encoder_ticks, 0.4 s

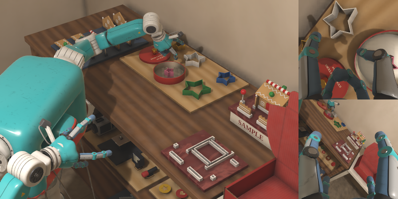R joints 29 74 16 141 117 -51 92, 310 -175 323, 32 91 -28, 94 -34 -5, 126, tips 0 -73 123, 72 0 123, 0 72 123, -72 0 123. L joints -22 65 46 105 -126 92 -48, 282 725 73, 28 39 -88, 82 -57 1, 50, tips 0 31 123, 73 0 123, 0 -32 123, 17 0 79. Torso joints 396. Camera 813 -1088 1204, -27 76 -59, 95 31 -3
2379,2891,2226,3656,3383,1463,3099,126,0,-73,123,72,0,123,0,72,123,-72,0,123,1793,2792,2566,3242,609,3100,1502,50,0,31,123,73,0,123,0,-32,123,17,0,79,396

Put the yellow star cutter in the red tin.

2380,2891,2226,3655,3383,1463,3099,126,0,-73,123,72,0,123,0,72,123,-72,0,123,1820,2834,2551,3027,590,2988,1397,50,0,31,123,73,0,123,0,-31,123,17,0,79,396
